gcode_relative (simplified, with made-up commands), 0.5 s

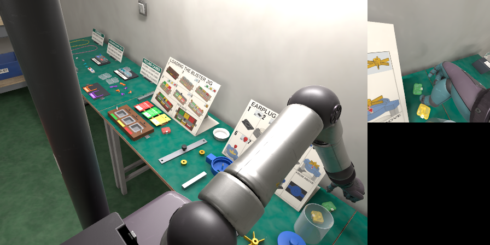R 737 -84 930, 19 20 -96, 70 -72 -1, 37, tips 15 11 124, 15 82 125, 6 44 74, -10 40 66, -22 39 60. Base. Camera -108 -128 1683, 53 58 -62, 77 -64 5

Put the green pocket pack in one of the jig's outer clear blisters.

G91 G1 X8.9 Y-1.9 Z-51.4 A1.1 B-0.6 C12.3 S36.4
